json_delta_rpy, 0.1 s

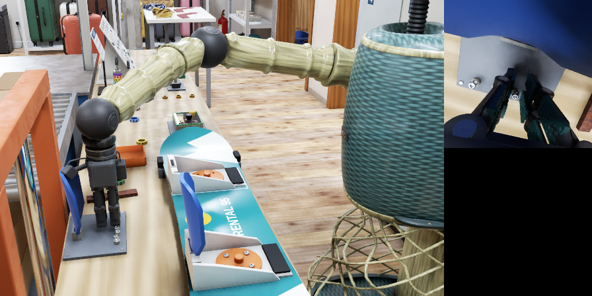R 802 276 40, -1 0 -100, 17 -99 0, 18. Base. Camera 570 1203 600, -2 -92 -39, -100 2 0

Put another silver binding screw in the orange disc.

{"arm": {"grip": 0.00}}
